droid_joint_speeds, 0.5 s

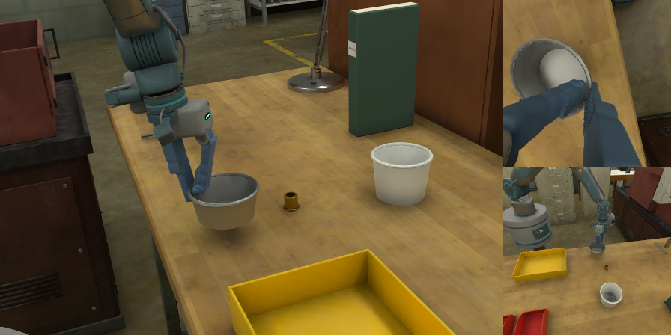R joints -16 52 89 -14 38 19, 633 139 77, 6 -14 -99, -15 98 -15, 5. Torso joints 322. Camera -52 -330 491, 80 42 -42, 43 -90 -7

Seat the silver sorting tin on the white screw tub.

[0.27, -0.07, -0.23, 0.11, 0.17, -0.89, 1.00, 0.000]
